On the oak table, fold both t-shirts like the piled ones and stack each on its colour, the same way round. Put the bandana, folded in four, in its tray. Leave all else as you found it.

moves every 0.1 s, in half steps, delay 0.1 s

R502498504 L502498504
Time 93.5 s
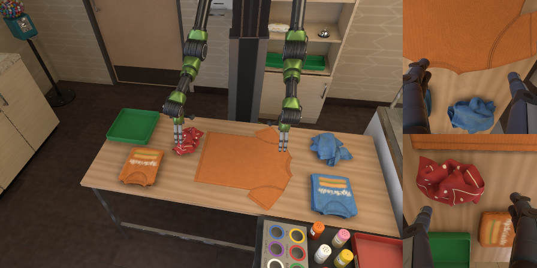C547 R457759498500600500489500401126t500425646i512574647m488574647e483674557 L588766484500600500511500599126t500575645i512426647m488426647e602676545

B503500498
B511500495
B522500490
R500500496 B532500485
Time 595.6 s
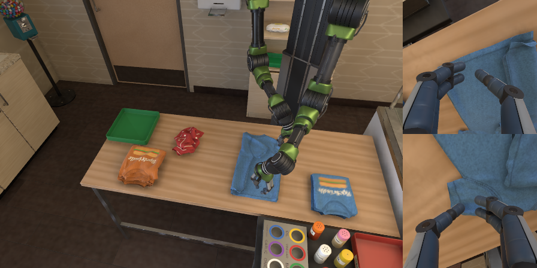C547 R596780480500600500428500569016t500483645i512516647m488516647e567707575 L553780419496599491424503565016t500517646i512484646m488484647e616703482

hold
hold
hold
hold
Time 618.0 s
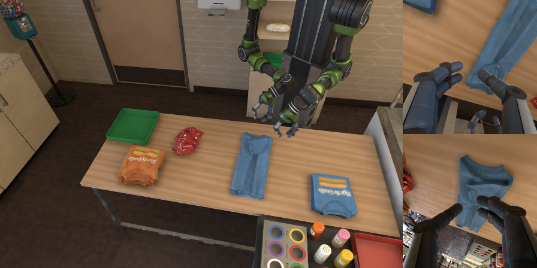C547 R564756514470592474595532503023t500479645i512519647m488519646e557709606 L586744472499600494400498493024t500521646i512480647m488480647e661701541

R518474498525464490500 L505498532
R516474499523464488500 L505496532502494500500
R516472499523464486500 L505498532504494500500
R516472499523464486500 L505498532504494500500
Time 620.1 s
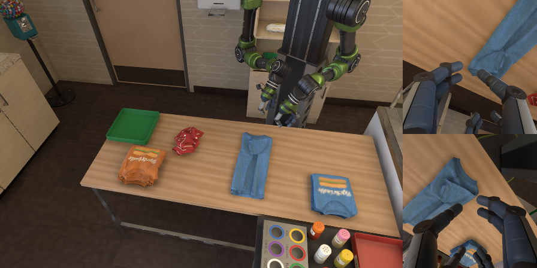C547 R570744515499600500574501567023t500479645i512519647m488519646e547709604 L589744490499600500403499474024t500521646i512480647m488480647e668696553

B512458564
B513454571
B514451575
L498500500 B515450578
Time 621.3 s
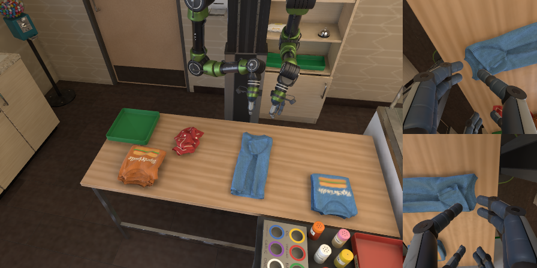C547 R551744517500600500520500598023t500479645i512519647m488519646e482709576 L581744508500600500438500422024t500521646i512480647m488480647e608696607

B505479533
B503486522
B502493511
hold
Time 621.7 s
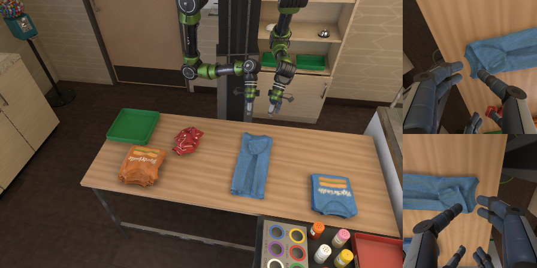C547 R548744517501600500513500599023t500479645i512519647m488519646e475709570 L580744510500600500443500418024t500521646i512480647m488480647e600696610

hold
hold
hold
hold
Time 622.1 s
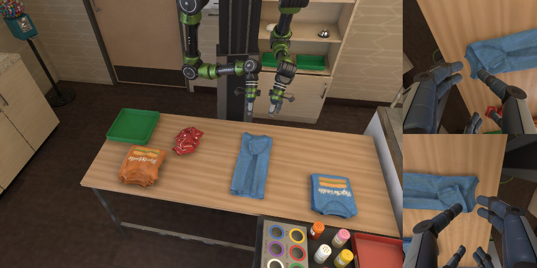C547 R549744517500600500513500599023t500479645i512519647m488519646e475709570 L581744510500600500443500418024t500521646i512480647m488480647e600696610

hold
R498504500 L498504500
R500516500e500518500 L500516500e500518500
R500534502e500536500 L500534502e500536500
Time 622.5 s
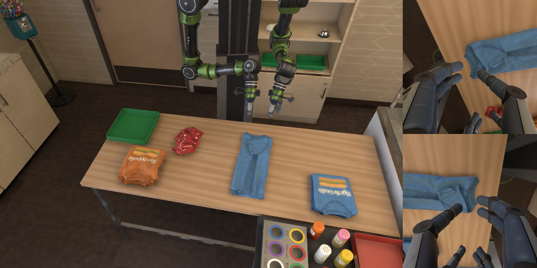C547 R549744517500600500513500599023t500479645i512519647m488519646e475709570 L580744510500600500443500418024t500521646i512480647m488480647e600696610

R500552502e500552500 L500552502e500552500
R500566500e498558500 L500566502e500556502
R500568500e498558500 L498568500e500558500
R498564500e498558500 L498564500e500558500
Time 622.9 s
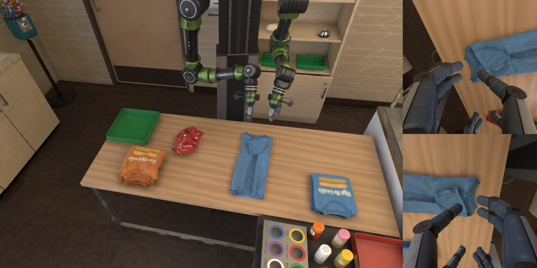C547 R549754517500600500513500599023t500479645i512519647m488519646e475718570 L580754510500600500443500418024t500521646i512480647m488480647e600704610

R500560500e498558500 L498560500e500558500
R500558500e500558500 L500558500e500558500
R500558500e500558500 L500558500e500558500
R500556500e500558500 L500556500e500558500
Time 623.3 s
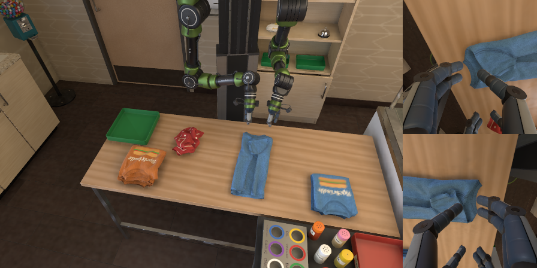C547 R549763517500600500513500599023t500479645i512519647m488519646e475727570 L580764510500600500443500418024t500521646i512480647m488480647e600713610

R500552502e500558500 L500552500e500558500
R498542502e502558498 L500542500e500558500
R500526502 L500526500
hold
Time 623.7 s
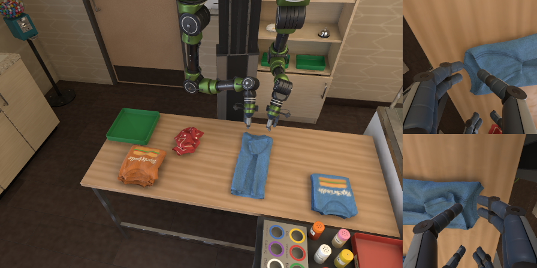C547 R549770517500600500513500599023t500479645i512519647m488519646e475734570 L580770510500600499443500418024t500521646i512480647m488480647e600720610

R500504500
hold
R498502500 L498502502
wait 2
R498512500500502500500 L498512498
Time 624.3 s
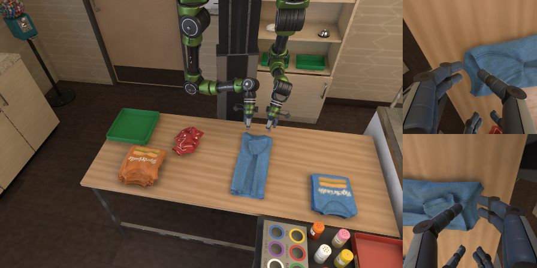C547 R549771517500600500513500599023t500479645i512519647m488519646e476736570 L580771510500600500443500418024t500521646i512480647m488480647e600723610

R496522500500506500500 L496522496500498500500t500499500
R496532500500508500500 L495530492
R496534500502508500500 L495532492502496500500
R498534500502508500500 L495534492
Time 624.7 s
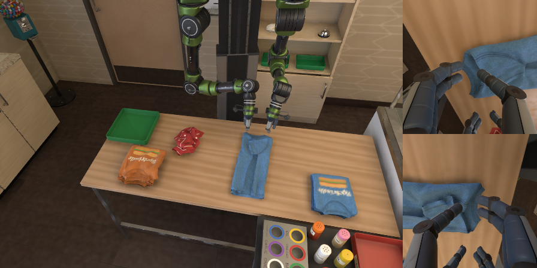C547 R549774517500600500515500599023t500479645i512519647m488519646e475736570 L580774509500600500444500417023t500521646i512480647m488480647e600723610

R498534502502508500500t500501500i500499500 L495534494i500501500m500501500
R498534502 L496536496
R496536502500504500500 L496534498500498500500
R498536500500504500500 L496536498
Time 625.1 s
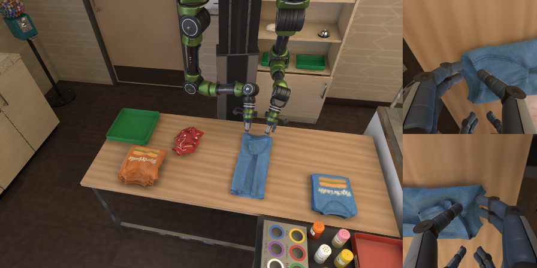C547 R548779517500600501519499598022t500480645i512519647m488519646e475736570 L579779508500600501445501417022t500520646i512481647m488481647e601724608

R498536500 L498534498
R498536500i500501500 L498536498
R498538500 L500538500
R498538500 L498538500
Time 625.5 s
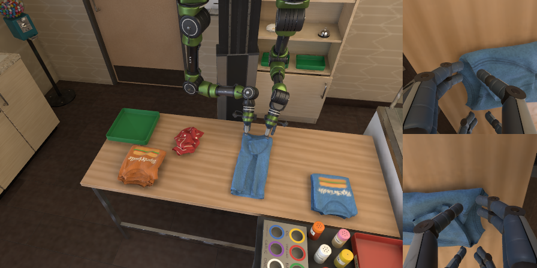C547 R548785517500600501521499598022t500480645i512518647m488519646e474736570 L579785508500600501446501416022t500520646i512481647m488481647e601724607

R498536502 L500534502
R500528502 L500528500
R500524502 L500524500
R500518500 L500518500
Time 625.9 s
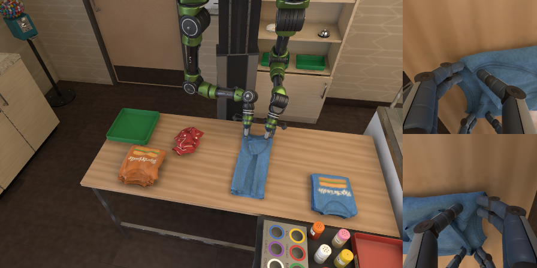C547 R548791517500600501521499598022t500480645i512519647m488519646e474736571 L579791508500600501446501416022t500520646i512481647m488481647e601725607

R500514500 L498512500
L498508502
hold
Li500499500
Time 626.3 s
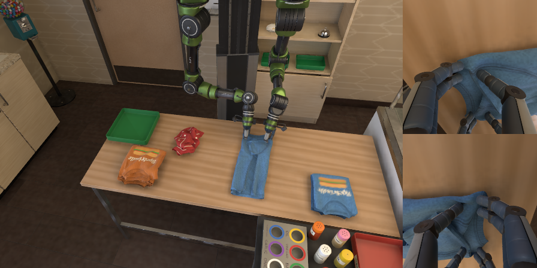C547 R548793517500600501521499598022t500480645i512519646m488519646e474736571 L579793508500600500446500416021t500519645i512481647m488481647e601725607

L500504502
Lt500501500
Li500499500
Rt500499501i500500501
Rt500501500i500498500m500497500 Lm500501500
R498504498t500508497i500494498m500494498 L498504498t500494498i500506498m500506498
R498506496t500517493i500487496m500487496 L498504496t500485494i500512496m500513495
R497504492t500526487i500480492m500480492 L495504494t500476489i500519493m500519492
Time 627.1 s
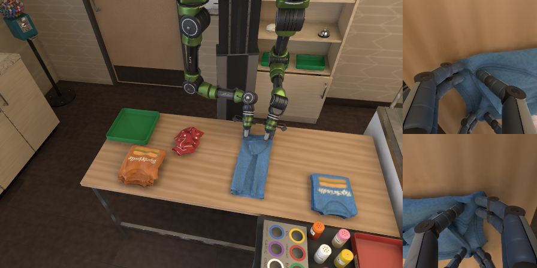C547 R548793516500600501521499598009t500488643i512514645m488513645e474736571 L579793508500600500446500416010t500514643i512486645m488486645e601725606

R497502492t500524486i500480491m500480491 L495502494t500475486i500521491m500520491
R497500492t500517490i500484493m500484493 L495500494t500482490i500517493m500516493
R497500492 L495500494t500482490m500516493
R497500492t500517491m500484493 L495500494i500516493
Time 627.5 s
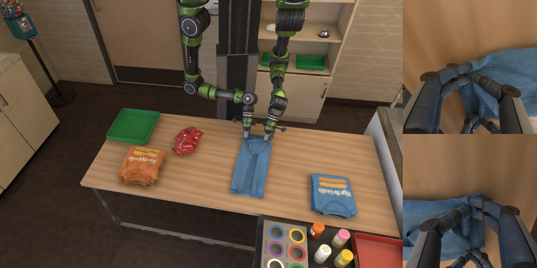C547 R548793515500600501521499598000t500495639i512507643m488508643e474736571 L578793507500600501446501416000t500506640i512493643m488493643e602725605

R497500492i500485493 L493500493t500481490m500516493
R497500492t500518490m500483492 L493500493i500516492
R499500492i500483492 L493500493t500481489i500517492m500517492
R499500494 Lt500480489
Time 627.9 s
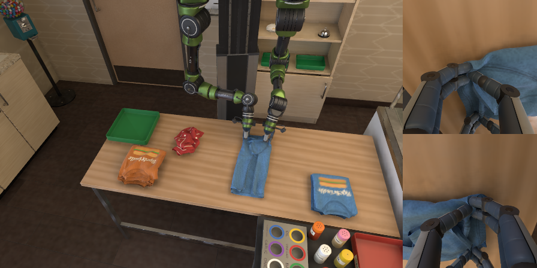C547 R547793514500600501521499598000t500496640i512507643m488508644e475736571 L577793506500600501446501416000t500506641i512493644m488493643e602726604

hold
Rt500519489 Lt500480488i500518491
L500502500m500518491
hold
Rm500482491
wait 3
R500502500
hold
R500502498
hold
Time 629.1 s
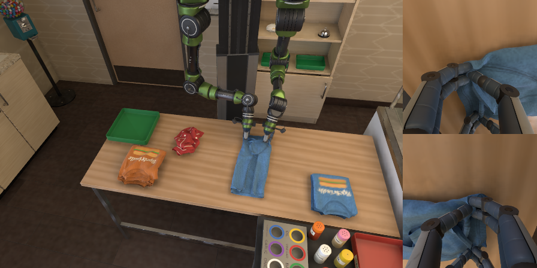C547 R548793513500600501521499598000t500496640i512507644m488508644e475736571 L577793505500600501446501416000t500505641i512493644m488493644e602726603

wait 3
R498492500 L500490500
R498480500498500500500 L498478498
R498470498 L498470498
R500464496 L498464496498500500500
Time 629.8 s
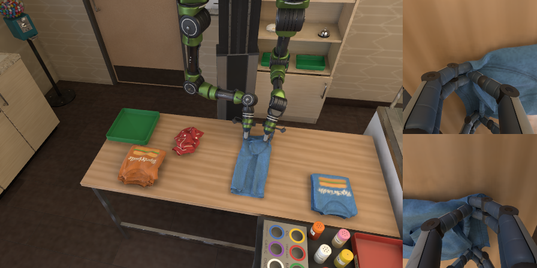C547 R547792513500600501521499598000t500496640i512507644m488508644e475736571 L577792505500600501446501416000t500505641i512493644m488493644e602726604

R499462494 L498462496
R497462492 L497462494
R497460490 L497460492
R497460488 L497458488
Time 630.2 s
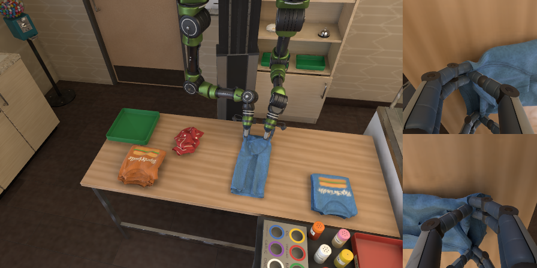C547 R547787512500600500521500598000t500496640i512507644m488508644e475736570 L577787504500600500446500416000t500505641i512493644m488493644e602726604

R495458484 L497456484502500500500
R494456482502500500500 L494456482
R494456478 L494456478504500500500
R492456475504500500500 L492456475504500498500
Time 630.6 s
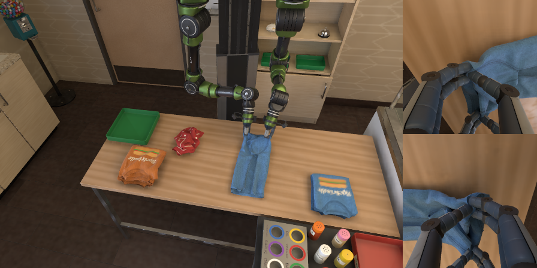C547 R547780510500600501521499598000t500496640i512507644m488508644e477736570 L576780502500600500446500416000t500506641i512493644m488493644e602728601

R492458473504500500500 L492458473504500498500
R491460471504500500500 L491460471506500497500t500480488
R491460469504500500500 L491460469506500499500
R491462465504500500500 L491462465506500499500
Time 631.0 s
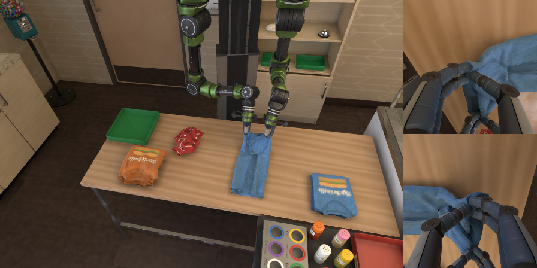C547 R546774506501600503521497598000t500496640i512507644m488508644e479737569 L575773498501600503446503416000t500505641i512493644m488493644e601730595

R489462463506500499500 L489462463506500499500
R488462459506500499500 L488464459506500499500
R486466457508500499500 L486464457508500497500
R486468455508500497500 L486468453508500497500
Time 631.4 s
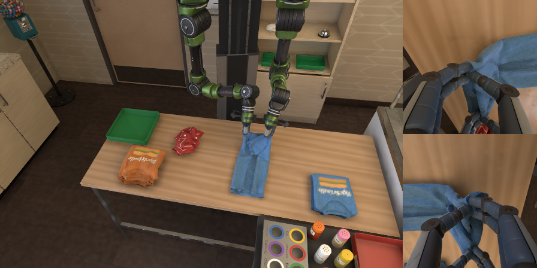C547 R544768500501600506521494598000t500496640i512507644m488508644e484737566 L573768492501600506446505416000t500505641i512493644m488493644e599734585

R486474453508500497500 L486472453508500497500
R486478451508500497500 L486478451510500497500
R486484451508500497500 L486484451510500497500
R486488451510500497500 L486488451510500499500
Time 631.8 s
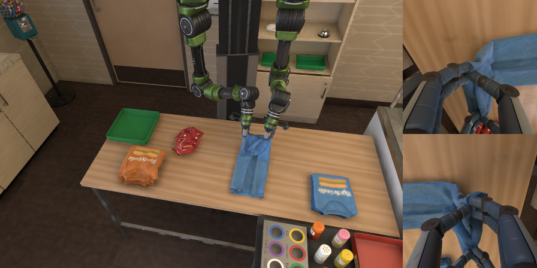C547 R542763492502599511521489597000t500496640i512507644m488508644e488736562 L571763485503599511446510417000t500505641i512493644m488493644e597736573

R486492451510500497500 L486492451510500499500
R483494449512500499500 L483494449510500497500
R483496447512500499500 L483494447512500497500
R483496447512500497500 L483494447512500497500
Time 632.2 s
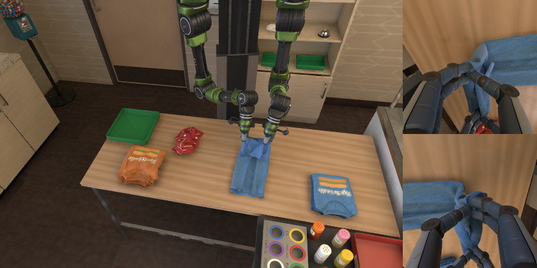C547 R539762483504598517520482596000t500496640i512507644m488508644e493735554 L569762476504598517446516417000t500505641i512493644m488493644e593737557

R485496447512500497500 L485496447514500497500
R485496449512500497500 L485498449512500497500
R486500451512500497500 L486500451514500497500
R486506451514500497500 L486504451514500497500
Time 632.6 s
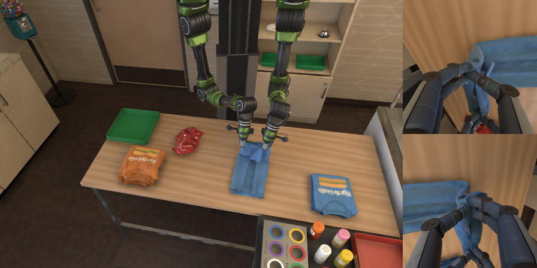C547 R537762475505597524520475595000t500496640i512507644m488508644e496734546 L566762467506597524446523419000t500505641i512493644m488493644e590735545

R486512451514500497500 L486510451514500497500
R486518453514500497500 L486518451514500497500
R484524453514500497500 L486524453514500497500
R486528455514500497500 L486528455514500497500
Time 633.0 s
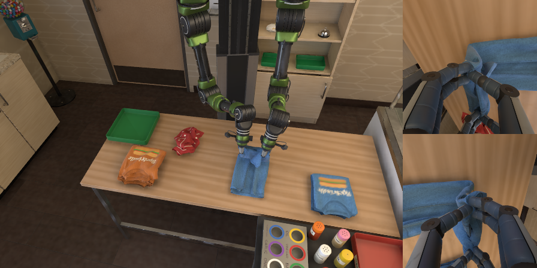C547 R535764467507595532519467593000t500496640i512507644m488508644e498732538 L564764459507594532447531421000t500505641i512493644m488493644e588732534

R486530457516500497500 L486530457514500497500
R486532457516502497500 L488532459516500497500
R488534459516502495500 L489534461516500497500
R487536461516500495500 L489536461516500497500m500518491
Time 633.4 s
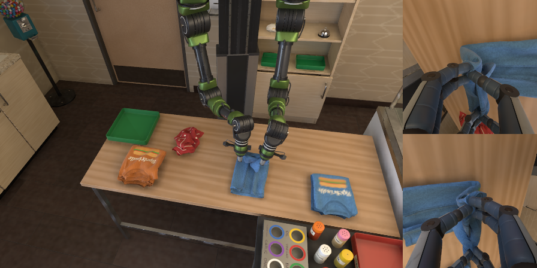C547 R533768461508592539519460590000t500496640i512507644m488508644e498729533 L562768453509592539447538424000t500505641i512493644m488493644e586730527

R489540463516500495500 L489538463516500497500
R489542465516500497500 L489540465516500497500
R489542469514500497500 L489542469516500497500
R490540473514500497500 L492542473514500497500
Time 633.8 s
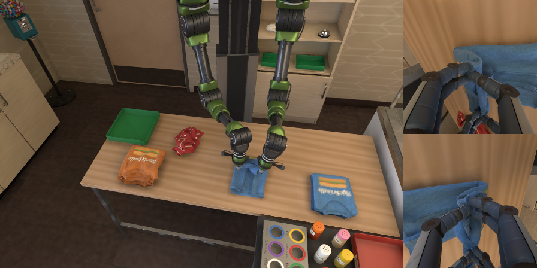C547 R531774455511587547518451585000t500496640i512507644m488508644e499726525 L561774447511587548448546428000t500505641i512493644m488493644e584725517

R492538477512500497500 L492538477512500497500
R492534481512500497500 L492534481512500497500
R495532484512500497500 L495532484510500497500
R495528486510500497500 L495528486510500497500
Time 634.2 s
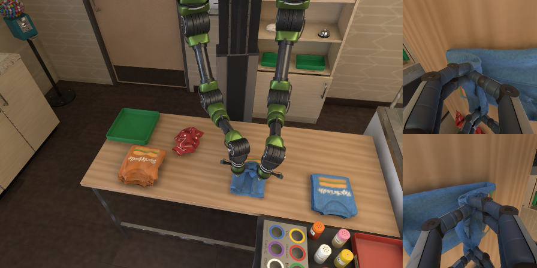C547 R530781450512583555517444581000t500496640i512507644m488508644e500721516 L559781442513582555449553432000t500505641i512493644m488493644e581718507

L497518492
R498510496 L498508496
hold
hold
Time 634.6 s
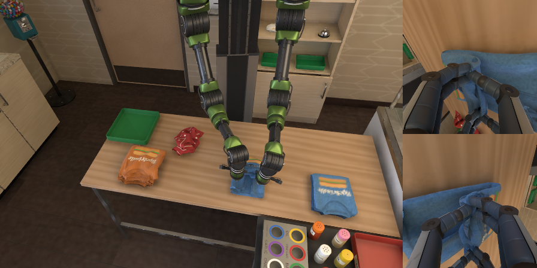C547 R529785449513580558516440579000t500496640i512507644m488508644e500719513 L559784441514580558450556434000t500505641i512493644m488493644e580715503

hold
hold
hold
hold
R500496504 L502498502
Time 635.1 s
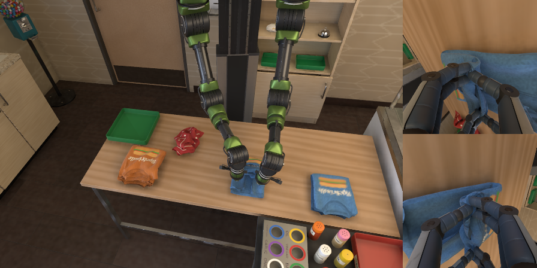C547 R529785449513581558516441579000t500496640i512507644m488508644e500719513 L559784441514580558450556434000t500505641i512493644m488493644e580715503

hold
hold
hold
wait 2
R498506500504500500500 L500506500502500500500
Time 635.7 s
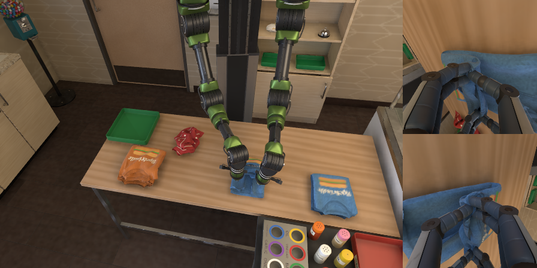C547 R529784449513581558516441579000t500496640i512507644m488508644e500719513 L559784441513580558450556434000t500505641i512493644m488493644e580715503

R498512498506500499500 L498512498504500500500
R498512496 L498512498
L498508498504500500500
Rm500481491 L500502500
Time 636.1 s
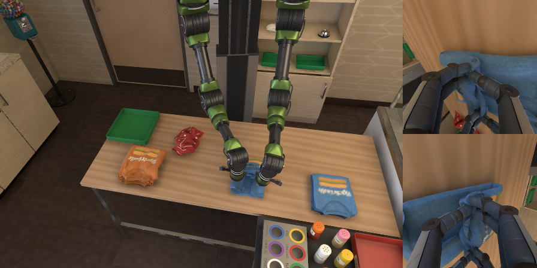C547 R529786448513579560516438577000t500496640i512507644m488508644e500717511 L559786440514579560450558435000t500505641i512493644m488493644e580713501

L500498502500500500500
Ri500483491
hold
hold
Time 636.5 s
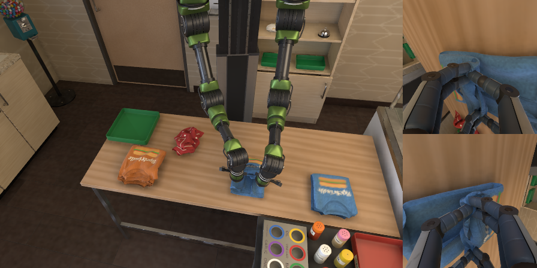C547 R529786448513579560516439577000t500496640i512507644m488508644e500717511 L559786440514579560450558436000t500505641i512493644m488493644e580713501

hold
hold
hold
hold
Lt500480488
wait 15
R498498496 L498498496
R495500490 L497500488
R495500484 L495500484
R494500482 L494500482
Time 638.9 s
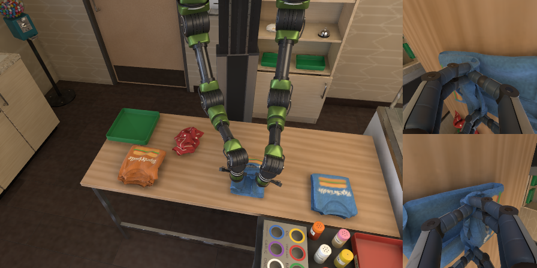C547 R529786448513579560516439577000t500496640i512507644m488508644e500716510 L559786440514579560450558436000t500505641i512493644m488493644e579712500

R494500482 L494498482
R495500484 L495498484
R495500488 L497498486
R497498490 L497498490
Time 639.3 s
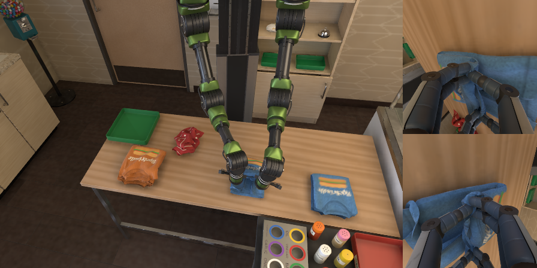C547 R528787444513579560516438577000t500496640i512507644m488508644e501714507 L558787436514579560450558436000t500505641i512493644m488493644e578708495

R497498492498500500500 L497498492498500500500
R497498494496500500500t500517491i500484493m500483492 L497498494496500500500t500482490i500517492m500517492
R498498496494500501500t500513494i500488495m500486494 L498498496492500501500t500487494i500513495m500512495
R498496496490500501500t500511495i500489496m500488495 L498498498490500503500t500489495i500511496m500511496
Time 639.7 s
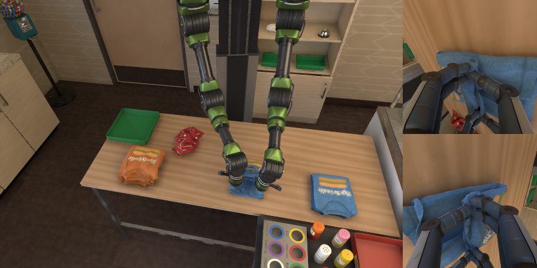C547 R528787443513579560516439577000t500496640i512507644m488508644e501712505 L557787434514579560450558435000t500505641i512493644m488493644e578705493

R498498498488500503500t500506497i500493497m500492496 L500498500488500503500t500493497i500507497m500506497
R500498498486500503500t500495502i500502500m500501500 L500496500486500503500t500503501i500498500m500497500
R500498498484500503500t500488505i500508502m500507502 L500496498484500503500t500510504i500492502m500491502
R500498498482500504500t500486505i500509502m500508502 L500498498484500503500t500512504i500492502m500491502
